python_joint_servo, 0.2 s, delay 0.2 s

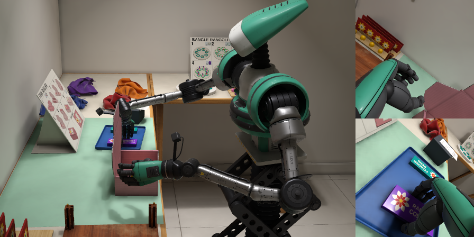R joints 49 47 -50 81 28 -106 118, 511 -414 818, 0 0 -100, -14 -99 0, 66, tips 15 1 124, 21 81 125, 4 84 125, -13 81 121, -27 79 109. L joints -1 42 -9 122 29 -25 93, 523 164 977, 48 -84 -26, -87 -49 0, 36, tips 15 -21 124, 21 -72 126, 4 -72 125, -13 -73 122, -27 -74 110. Torso joints 268. Base. Camera 627 1631 1688, -17 -92 -35, -99 17 3
right.servo_j([0.853, 0.815, -0.872, 1.415, 0.486, -1.852, 2.058])
right.gripper.move(0.066)
right.move_thumb(0.015, 0.001, 0.124)
right.move_index(0.021, 0.081, 0.125)
right.move_middle(0.004, 0.084, 0.125)
right.move_ring(-0.013, 0.081, 0.121)
right.move_little(-0.027, 0.079, 0.109)
left.servo_j([-0.023, 0.735, -0.150, 2.138, 0.502, -0.429, 1.622])
left.gripper.move(0.036)
left.move_thumb(0.015, -0.021, 0.124)
left.move_index(0.021, -0.072, 0.126)
left.move_middle(0.004, -0.072, 0.125)
left.move_ring(-0.013, -0.073, 0.122)
left.move_little(-0.027, -0.074, 0.110)
torso.move(0.268)
base.move(0.000, 0.000, 0.000)

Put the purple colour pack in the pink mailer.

right.servo_j([0.852, 0.815, -0.871, 1.414, 0.488, -1.849, 2.058])
right.gripper.move(0.059)
right.move_index(0.021, 0.073, 0.125)
right.move_middle(0.004, 0.076, 0.125)
right.move_ring(-0.013, 0.073, 0.121)
right.move_little(-0.027, 0.073, 0.109)
left.servo_j([-0.022, 0.735, -0.151, 2.137, 0.502, -0.430, 1.621])
left.move_little(-0.027, -0.075, 0.110)
